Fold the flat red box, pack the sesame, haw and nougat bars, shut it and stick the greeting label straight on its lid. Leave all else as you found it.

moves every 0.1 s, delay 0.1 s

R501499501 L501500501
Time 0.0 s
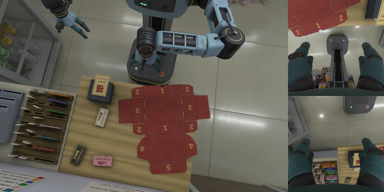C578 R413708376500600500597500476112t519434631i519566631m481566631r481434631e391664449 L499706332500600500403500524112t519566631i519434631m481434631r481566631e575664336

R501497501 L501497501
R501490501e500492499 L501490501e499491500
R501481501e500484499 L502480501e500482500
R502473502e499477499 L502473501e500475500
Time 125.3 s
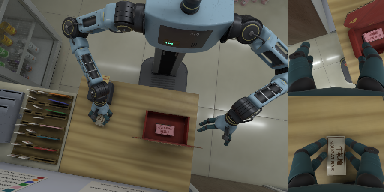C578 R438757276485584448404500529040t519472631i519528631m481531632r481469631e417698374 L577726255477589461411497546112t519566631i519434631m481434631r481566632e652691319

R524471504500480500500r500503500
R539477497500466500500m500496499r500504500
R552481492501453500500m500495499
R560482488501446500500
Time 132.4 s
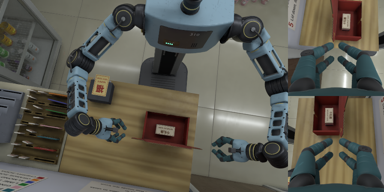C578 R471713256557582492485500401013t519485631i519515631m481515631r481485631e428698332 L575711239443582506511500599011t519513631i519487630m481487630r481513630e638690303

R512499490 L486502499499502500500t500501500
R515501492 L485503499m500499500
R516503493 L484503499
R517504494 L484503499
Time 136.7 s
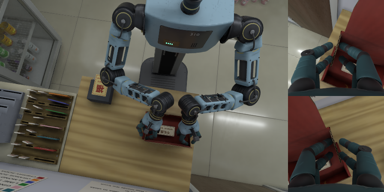C578 R499727256472581449413500549010t519487631i519513631m481515631r481486631e460718323 L548727249513581443402500478010t519513631i519487631m481485631r481513631e610709299

R500500501497490501500i500496500r500505500 L501500501497509501500t500499500i500506500r500494500
R500501501498490501500i500496500m500499499e487498506 L502501501497509501500t500501500i500506500m500501500r500495500
R501502501497491500500i500496500r500504500 L502501501497509501500t500498499i500502499m500502499r500499499
R503504501492494501500t500499500i500496500r500505500 L504504501492506501500t500495498i500506497m500508497r500495497
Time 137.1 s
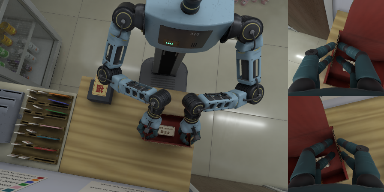C578 R500727256477580444408500539007t518486631i519509631m481517632r481491631e456718325 L548727249506579440401499489002t519511631i519493632m481485632r481507631e614709300

R505507502486496502500i500499500m500498499r500503500e493510516 L505507502486503501500t500491497i500510494m500513495r500491495e516510514
R507509502482498503500t500504498i500494497m500492497r500505497e497516521 L507509503482500502500t500491497i500512494m500514495r500489495e516517521
R508510503480499503500t500508497i500487494m500486495r500509495e501520525 L508511503481499503500t500490496i500512494m500512495r500490495e515521526
R509512501480500503500t500511496i500483492m500482493r500513493e503520527 L509513502480499503500t500489495i500513493m500513495r500490495e514522529
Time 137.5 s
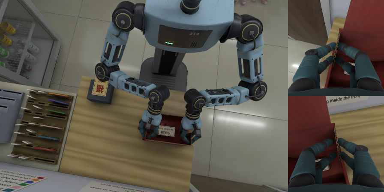C578 R501729256478569431406504534005t518487630i519509631m481514630r481496630e453720329 L550729249502569428400496494000t519509631i519494630m481489630r481504629e619711304

R509512500480500502500r500511494e504520529 L509515501480499503500e513521530
R509514499480499502500t500505498e505518529 L508516499480499503500m500512495e512520531
R508515498480499503500i500487493e506517530 L508517498480499503500e510519532
R508516497480499503500e507516529 L507518497480499503500e507520534
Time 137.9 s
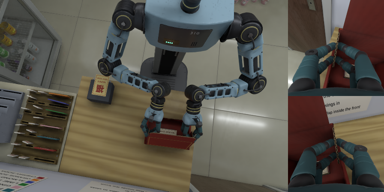C578 R503733256477551417406509532000t518492629i519506630m481511630r481496629e455727339 L552732250500550414401491494000t519508630i519494630m481489630r481503629e624718314

R508517496480499503500m500488494e509514528 L507519496480499503500e501526544
R508518495480499502500e512514528 L506519495480499503500e490533558
R507517495481499502500e522517535 L506519495481499502500e479536569
R505514497487499502500e522514530 L506516497487499501500t500491496i500513494r500489494e480526556
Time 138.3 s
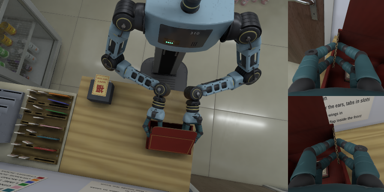C578 R506738254476526406405514528000t518492628i519506630m481511630r481496629e459733351 L554737248499525403401485497000t519508630i519494630m481489630r481504629e623730334

Le488513532
hold
hold
R502502498 L502504498501500500500
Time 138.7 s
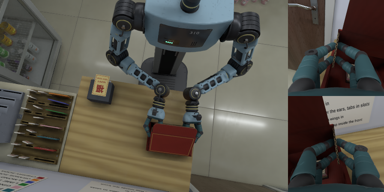C578 R506739254476519405405515527000t518492628i519506629m481511630r481496629e462735356 L555739248500519402401485498000t519508630i519494630m481489630r481504629e620733342

hold
hold
R501500499500500500500
hold
Rt500504499i500487494m500487494r500512493
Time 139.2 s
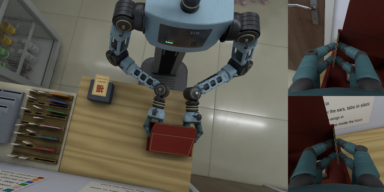C578 R506739254476519405405515527000t518492628i519506629m481511630r481496629e462735356 L555739248499519402401486498000t519508630i519494630m481489630r481504629e620733342

hold
R501500499500500500500
hold
hold
hold
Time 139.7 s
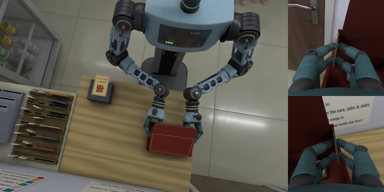C578 R506739254476518405405515527000t518492629i519506630m481511630r481496629e462735357 L555739248499519402401486498000t519508630i519494630m481489630r481504629e621733342

Ri500488495m500488495
Rt500502499i500494497m500494497r500506497 Lr500488493
Rt500499500i500501500m500501500r500499500
Rt500497500i500502500m500502500r500497500
Rt500495500i500504500m500504500r500495500
Rt500492501i500510500m500506500r500488501
Ri500512500m500507500r500488501
Rt500495502i500510501m500507501
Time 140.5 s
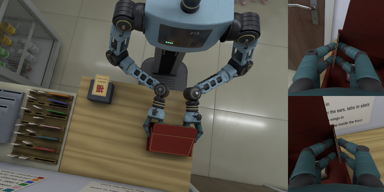C578 R506739254476518405405515527008t518487629i519511630m481516631r481492629e462735356 L555739248499519402401486498000t519508630i519494630m481489630r481503629e621733342

R500500500i500505501m500505500r500494501
R502498515505497502500t500498502i500501501m500499501e500503517 L501503498i500512495
R504494537511492506500t500498501m500497500e500504540
R506490553515488510500e494502547
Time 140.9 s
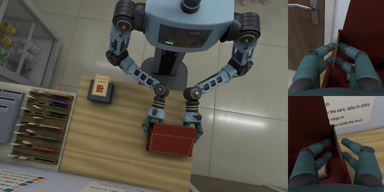C578 R506739255477519405405514526021t518482631i519520631m481522631r481482631e462735357 L555739248499519402401486498000t519508630i519494630m481489630r481503629e621733342

R507487554516486513500e487497537
R511483542516485519500
R517479526517484525500
R523475515518483531500
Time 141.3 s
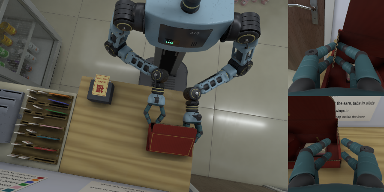C578 R509735272488534407401497512022t518481631i519519631m481519631r481481631e459735370 L555739248499519402401486498000t519508630i519494630m481489630r481503629e620733342

R527472510518482534500e526505459
R527471508518481535500e530502452
R524469505517479535500e531497448
R518469501515478535500e527492448
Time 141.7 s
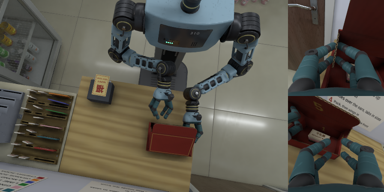C578 R518725278490551414412456484022t518481631i519519631m481519631r481481631e468736355 L555739248499519402401486498000t519508630i519494630m481489630r481503629e620733342

R512468497513476535500e525491456 Lt499490496i501511495m501512496r501487493
R507468495511475535500e528492468
R504467494510474534500e534493478
R503469493509474533500e537493484
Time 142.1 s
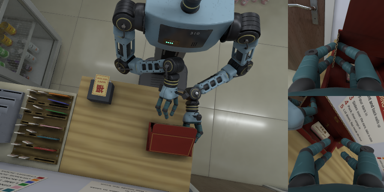C578 R522714277490560420445430454022t518481631i519519631m481519631r481481631e478733342 L555739248499519402401486498000t518508630i519494630m481489631r481503629e620733342

R503472492508476531500e537492486
R502482487505481525500e528494492
R499495480502488517500e514497497
R497508475499494509500
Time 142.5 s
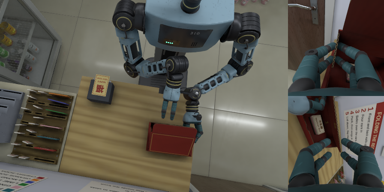C578 R523706274490563423486423438022t518481631i519519631m481519631r481481631e488731339 L555739248499519402401486498000t518508630i519494630m481489631r481503629e620733342

R496516475
R497520478
R497521481499500500500
R498517486
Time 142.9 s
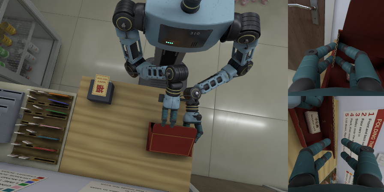C578 R522711266489562422492422438022t518481631i519519631m481519631r481481631e486732340 L555739248499519402401486498000t518508630i519494630m481489631r481503629e620733342

hold
hold
hold
hold
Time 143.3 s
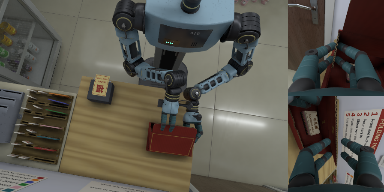C578 R522714263489562422492421439022t518481631i519519631m481519631r481481631e485732341 L555739248499519402401486498000t518508630i519494630m481489631r481503629e620733342

hold
hold
R500500499
hold
R500501499 Li501510496m501513494r501487492
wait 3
L500500500500500500500
hold
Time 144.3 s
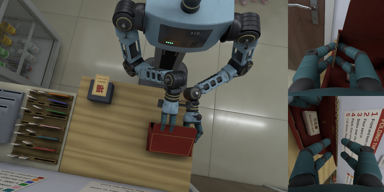C578 R522714263489562422492421439022t518481631i519519631m481519631r481481631e485732341 L555739248499519402401486498000t518508630i519494630m481489631r481503629e620733342

hold
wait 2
L500499501500500500500
hold
hold
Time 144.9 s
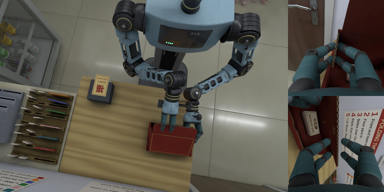C578 R522714263489562422492421439022t518481631i519519631m481519631r481481631e485733341 L555738248499518402401486499000t518508630i519494631m481489631r481503629e621733342

hold
hold
L500499501500500500500
hold
hold
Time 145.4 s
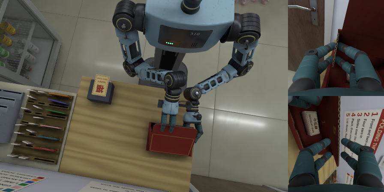C578 R522714263489562422492421439022t518481631i519519631m481519631r481481631e485733341 L555738248499518402401486499000t518508630i519494631m481489631r481503629e621733342

hold
Rt500506500i500495500m500495500r500504500 Lt500494497i500507497m500508497r500492495
Lt500499499i500501499m500501499r500499499
Rt500506500i500495500m500495500r500505500 Lt500502500i500498500m500498500r500502500
Rt500506500i500495500m500495500r500505500 L499500501t500504500i500496500m500496500r500504500
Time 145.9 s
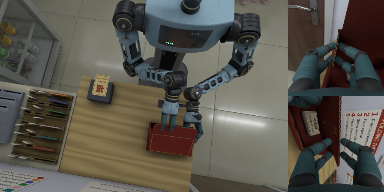C578 R522714263489562422492421439015t518485631i519516631m481516631r481483631e485733341 L555738248499518402401486499000t518509630i519493631m481488631r481503629e621733342

Rt500506500i500495500m500495500r500504500 Lt500508500i500490500m500493500r500511501
Rt500506500i500495500m500495500r500504500 Lt500514501i500484500m500486500r500517502
Rt500506500i500495500m500495500r500505500 Lt500511501i500487501m500486500
Ri500494500m500499500 Li500492500m500493500r500510501
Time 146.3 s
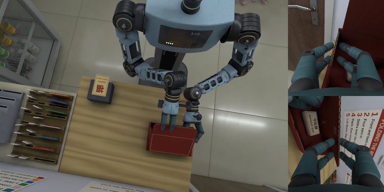C578 R522714262489562422492421439004t518491631i519511631m481512631r481488631e485733341 L555738248499518402401486499015t518516631i519485631m481481631r481512630e621733342

Rt500501500i500500499m500501500r500505501 Lm500501500r500505501
Ri500500499r500505500 Lr500503500
Rt500504498i500494498m500495498r500502499
Rt500510495i500485494m500486494r500510494
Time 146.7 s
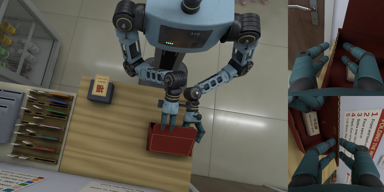C578 R522714263489562422492421439001t518493632i519511632m481512632r481493631e485733341 L555738248499518402401486499029t518523631i519477631m481475631r481522631e621733342

Rt500515493i500477489m500478490r500516490
Rt500516492i500475487m500477488r500519488
Rr500518489 L501499509503501499500e502501507
L504497528508505494500e508500526
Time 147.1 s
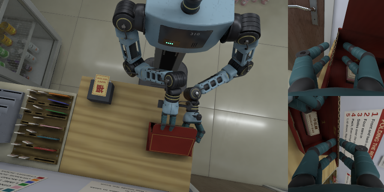C578 R522715262490562422492421439000t518495631i519509631m481509631r481495630e485733341 L555738248499518402401486499030t518523631i519477631m481477631r481523631e621733342

L508495545511510490500e517497539
Rr500517490 L510492550513512489500e525491536
L515490539514511493500e531486520
L524490518518508500500e534481500
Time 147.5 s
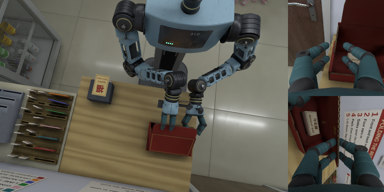C578 R522714263490562422492421439000t518495631i519509631m481509631r481495630e485733341 L558737262491531406400496508030t518523631i519477631m481477631r481523631e628731354

L533491498524506507500e539475485
L543489484530505512500e544467474
L542486474532505513500e539464464
L531483464532505511500e521472450
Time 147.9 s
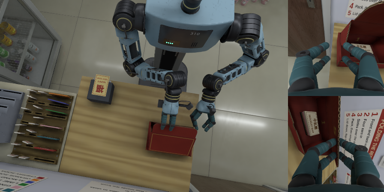C578 R522714263490562422492421439000t518495631i519509631m481509631r481495630e485733341 L570735261480556419402485513030t518523631i519477631m481477631r481523631e643720347

L515482454530505507500e497483436
L501481444528506504500
L491481440525507502500
L484482440523507500500
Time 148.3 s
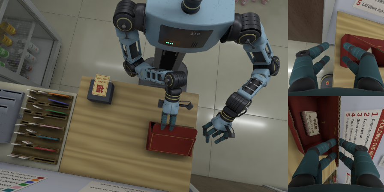C578 R522714263489562422492421439000t518495631i519509631m481509631r481495630e485732341 L575730248472576441404473511030t518523631i519477631m481477631r481523631e641716330

L475486448519506498500
L461494463513504495500
L448503478507502492500
L438510489503501490500
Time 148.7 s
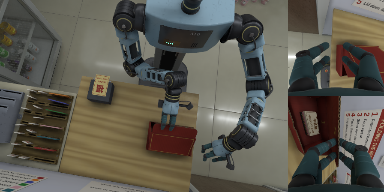C578 R522714263489562422492421439000t518495631i519509631m481509631r481495630e485732341 L568726229469588464405471511030t518523631i519477631m481477631r481523631e625710306

L433514494500501489500
L431516496499500488500
L430516497499500488500
L430516497499500488500e436479486
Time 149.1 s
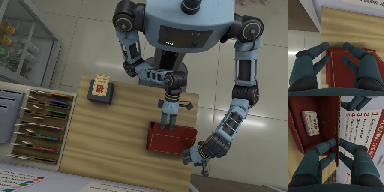C578 R522714263489562422492421439000t518495631i519509631m481509631r481495630e485732341 L544731225482593468402485512030t518523631i519477631m481477631r481523631e601705295

L434517498499500489500
Ri500476486r500516491 L444519499499500490500
L457524502500500493500
L475530506502500496500
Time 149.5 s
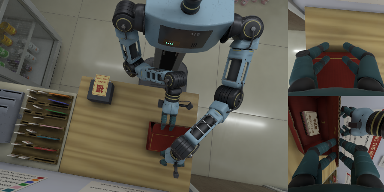C578 R522714263489562422492421439000t518495631i519509631m481509631r481495630e485733341 L526736224493595468401496512030t518523631i519477631m481477631r481523631e584699293

R499501501495500501500 L488531508502500498500
R499503502485500502500 L497522507
R500505503474500503500 L500511504
R500507504467499504500 L500504503500500500500
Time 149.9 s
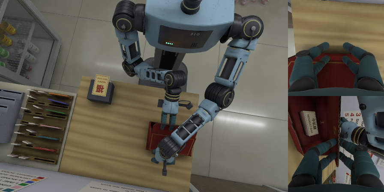C578 R522714263489557419493418443000t518495631i519509631m481509631r481495630e483733342 L519745226497596471401500512030t518523631i519477631m481477631r481523631e576698295

R500509504466499504500
R500512505467499504500
R501514506469499504500e467498516
R501516507470499504500m500476487r500514493e473497510
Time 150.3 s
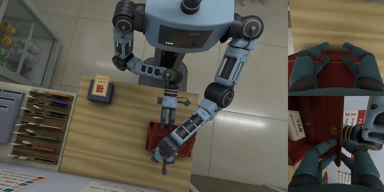C578 R522716263487523404497403477000t518496631i519510632m481510631r481496629e469736352 L519746226497596471401500512030t518523631i519477631m481477631r481523631e576699295

R501518505472499503500e480496504
R502519502476499503500
R502520500480499502500
R501521498484499502500
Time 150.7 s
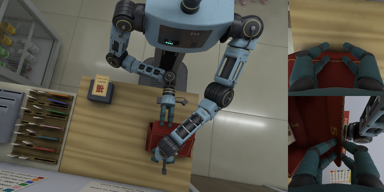C578 R522722266487487402502401513000t518496630i519510632m481510631r481496629e461734354 L519746226497596471401500512030t518523631i519477631m481476631r481523631e576699295

R501521495486499502500t500513493i500473485m500476486r500512494
R500518491489499501500 Lm500501500
R500516490492499501500
R500515489494499500500
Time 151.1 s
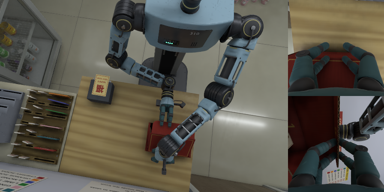C578 R522727265488472405504404528000t518496631i519509631m481509631r481496629e462734353 L519746226497596471401500512030t518523631i519477631m481476631r481523631e576698295

R500513490496500500500m500478488r500515493
R501509493498500500500
Rt501516491i500477486m500479489r500517491
hold
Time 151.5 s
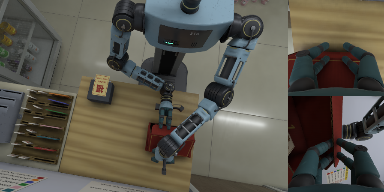C578 R521731262488465407504406534000t518494632i519507631m481508630r481493631e464734350 L519746226497596471401500512030t518523631i519477631m481477631r481523631e576699295

Lm500501499
hold
R501502499503499500500t500510495i500486493m500488494r500511494 L500500500
R501505501508500499500t500502499i500498499m500498499r500502499 L499499500500501500500m500502500
R501509502513501498500t500498500i500502500m500502500r500498500 L497499500501502500500
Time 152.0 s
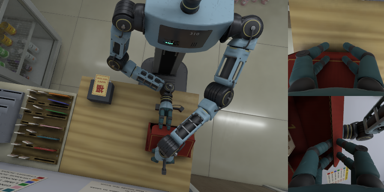C578 R521731262488466407504406533000t518493632i519508630m481508630r481493631e464734350 L519746226497596471401500512030t518523631i519477631m481476631r481523631e576699295

R501511503517502498500t500496500i500503500m500503500r500496500 L497499501
R500511504519501497500t500491499i500507500m500507500r500492500 L497498502501502500500m500500501
R500511504523501497500t500482499i500515499m500516500r500483499 L498497503501501500500m500499500
R500511504526500496500t500486500i500515499m500517500r500486500 L500495505502501500500
